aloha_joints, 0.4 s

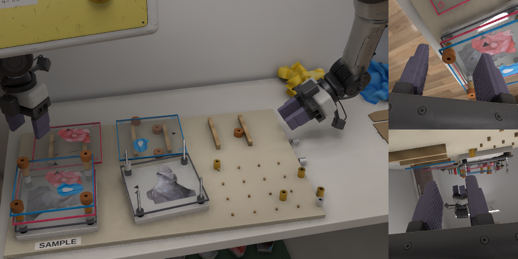R joints -29 72 -38 70 156 -67 22, 105 -511 888, 4 85 -52, -100 4 -1, 31. L joints 15 31 -80 133 21 -104 42, 164 75 966, 0 -1 -100, -70 -71 1, 56. Torso joints 635. Base. Camera -801 46 1628, 76 -26 -60, -33 -94 0
[0.266, 0.533, -1.404, 2.321, 0.361, -1.813, 0.729, 0.60, -0.498, 1.249, -0.660, 1.228, 2.729, -1.177, 0.379, 0.33, 0.635, 0.000, 0.000, 0.000]

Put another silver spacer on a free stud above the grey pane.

[0.265, 0.533, -1.404, 2.322, 0.360, -1.814, 0.729, 0.60, -0.434, 1.082, -0.513, 0.954, 2.549, -1.386, 0.425, 0.33, 0.634, 0.000, 0.000, 0.000]
